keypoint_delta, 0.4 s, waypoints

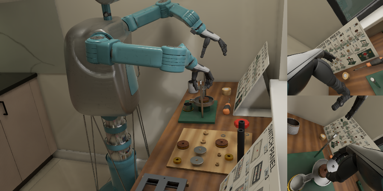R 224 533 1300, 0 100 0, 94 0 33, 43, tips 15 18 124, 24 75 125, 7 76 126. L 315 417 1443, 0 100 0, -100 0 3, 96, tips 15 12 123, 24 -105 124, 6 -106 125. Base. Camera 680, -5 39 92, 99 12 0

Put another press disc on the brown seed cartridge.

R503505500513501504486501495t501512498i499495499m500493499 L500500500 B500500500
